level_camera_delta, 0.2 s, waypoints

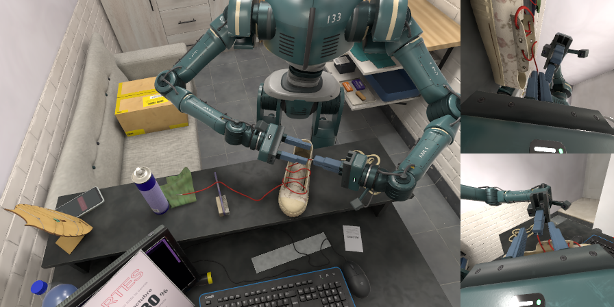R 151 653 497, 93 13 -34, -35 0 -94, 44. L 191 679 485, -84 14 53, -14 -99 4, 2. Base. Camera 785, -7 79 61, 100 9 0

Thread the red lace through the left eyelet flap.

R500500500 L500500500500500500498
